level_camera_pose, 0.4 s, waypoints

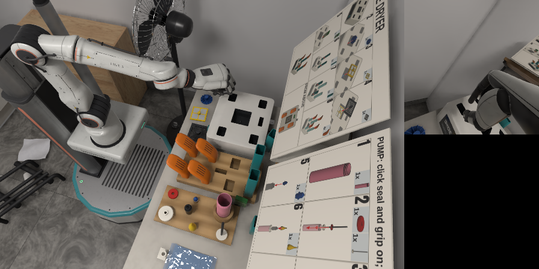R 53 869 705, 36 93 10, 88 -38 28, 9, tips 21 45 176, 22 88 178, 9 62 106, -14 57 94, -30 55 85. Base. Camera 979, -4 87 50, 100 4 0
R513717426536593510588462528009t500500500i500500500m500500500r500500500l500500500 B500500500

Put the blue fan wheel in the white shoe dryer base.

R509721432524597509571476566009i500501500
